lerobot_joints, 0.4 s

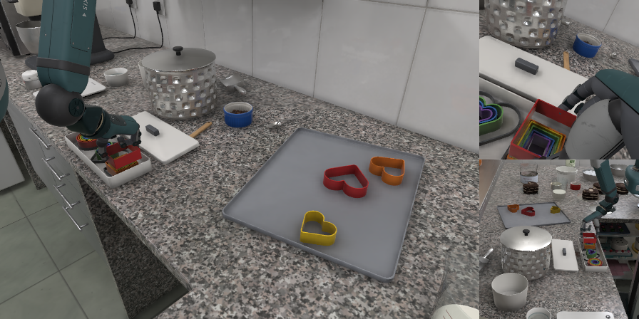R joints -36 69 140 -71 35, 311 223 68, -6 38 -92, 99 16 0, 42, tips 15 7 124, 15 86 125, 6 43 68. Torso joints 896. Base. Camera 190 -519 498, 43 71 -56, 84 -53 -3
{"j1.pos": -36.2, "j2.pos": 69.5, "j3.pos": 139.6, "j4.pos": -71.4, "j5.pos": 34.9, "grip.pos": 44, "thumb_x.pos": 15.3, "thumb_y.pos": 7.4, "thumb_z.pos": 124.2, "index_x.pos": 15.3, "index_y.pos": 85.9, "index_z.pos": 125.4, "middle_x.pos": 6.4, "middle_y.pos": 43.5, "middle_z.pos": 68.0, "t1.pos": 895.8, "forward.pos": 0.0, "left.pos": 0.0, "turn_left.pos": 0.0}

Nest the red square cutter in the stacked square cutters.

{"j1.pos": -37.5, "j2.pos": 70.4, "j3.pos": 138.7, "j4.pos": -71.5, "j5.pos": 34.8, "grip.pos": 29, "thumb_x.pos": 15.8, "thumb_y.pos": 11.3, "thumb_z.pos": 124.2, "index_x.pos": 15.4, "index_y.pos": 81.9, "index_z.pos": 125.5, "middle_x.pos": 6.4, "middle_y.pos": 43.5, "middle_z.pos": 68.8, "t1.pos": 895.9, "forward.pos": 0.0, "left.pos": 0.0, "turn_left.pos": 0.0}
